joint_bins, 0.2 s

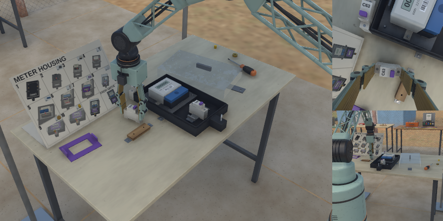R joints -12 58 75 0 47 -90, 957 203 47, 0 0 -100, -97 -23 0, 79. Torso joints 158. Camera 82 963 966, 52 -58 -62, -74 -67 0

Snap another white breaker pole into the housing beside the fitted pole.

128 128 128 128 128 128 101 128
